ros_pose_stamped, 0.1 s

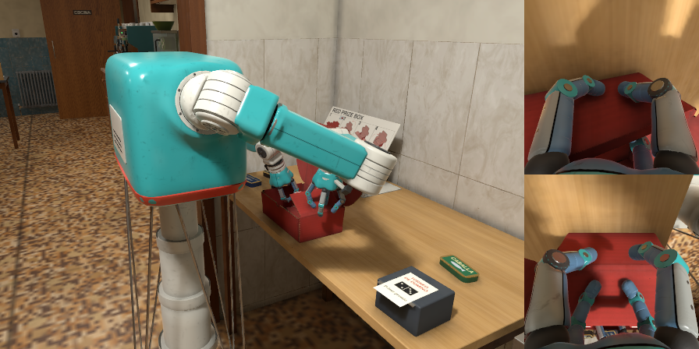R 416 -62 104, 0 17 -98, -72 68 12, 44, tips 0 -30 124, 34 0 124, 0 27 122, -27 0 122. L 434 174 36, 37 -1 -93, 67 70 26, 12, tips 0 19 120, 19 0 120, 0 -6 117, -6 0 117. Base. Camera -232 -997 607, 41 85 -34, 90 -43 -1
right_pose: {position: {x: 0.4156, y: -0.0623, z: 0.1039}, orientation: {x: -0.389, y: 0.917, z: 0.081, w: 0.034}}
right_gripper: {position: 0.0440}
right_thumb: {thumb_x: 0.0000, thumb_y: -0.0305, thumb_z: 0.1235}
right_index: {index_x: 0.0338, index_y: 0.0000, index_z: 0.1237}
right_middle: {middle_x: 0.0000, middle_y: 0.0269, middle_z: 0.1223}
right_ring: {ring_x: -0.0274, ring_y: 0.0000, ring_z: 0.1222}
left_pose: {position: {x: 0.4342, y: 0.1740, z: 0.0357}, orientation: {x: 0.382, y: 0.905, z: 0.070, w: 0.172}}
left_gripper: {position: 0.0117}
left_thumb: {thumb_x: 0.0000, thumb_y: 0.0188, thumb_z: 0.1201}
left_index: {index_x: 0.0192, index_y: 0.0000, index_z: 0.1199}
left_middle: {middle_x: 0.0000, middle_y: -0.0063, middle_z: 0.1174}
left_ring: {ring_x: -0.0061, ring_y: 0.0000, ring_z: 0.1169}
base: {forward: 0.0000, left: 0.0000, turn_left: 0.000}

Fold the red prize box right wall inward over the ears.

right_pose: {position: {x: 0.4161, y: -0.0583, z: 0.0813}, orientation: {x: -0.388, y: 0.916, z: 0.095, w: 0.040}}
right_gripper: {position: 0.0366}
right_thumb: {thumb_x: 0.0000, thumb_y: -0.0245, thumb_z: 0.1235}
right_index: {index_x: 0.0278, index_y: 0.0000, index_z: 0.1236}
right_middle: {middle_x: 0.0000, middle_y: 0.0240, middle_z: 0.1233}
right_ring: {ring_x: -0.0246, ring_y: 0.0000, ring_z: 0.1232}
left_pose: {position: {x: 0.4335, y: 0.1718, z: 0.0338}, orientation: {x: 0.382, y: 0.905, z: 0.067, w: 0.176}}
left_gripper: {position: 0.0000}
left_thumb: {thumb_x: 0.0000, thumb_y: -0.0015, thumb_z: 0.1061}
left_index: {index_x: -0.0120, index_y: 0.0000, index_z: 0.0979}
left_middle: {middle_x: 0.0000, middle_y: 0.0188, middle_z: 0.0955}
left_ring: {ring_x: 0.0179, ring_y: 0.0000, ring_z: 0.0960}
